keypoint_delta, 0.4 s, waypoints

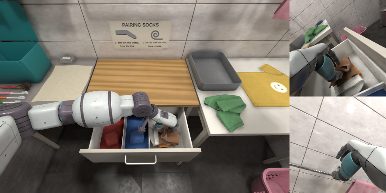R 451 -22 632, -10 85 52, 17 -50 85, 52, tips 22 22 153, 30 94 155, 6 94 154. L 115 663 291, 7 100 0, -100 7 0, 27, tips 21 -34 153, 30 -81 154, 6 -82 155. Base. Head 0 52. Camera 1403, 0 79 62, 100 0 0

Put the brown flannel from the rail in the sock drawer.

R500500500499502496501498504t500500500i500500500m500500500 L500435500487498498478504500t500500500i500500500m500500500 B500500500
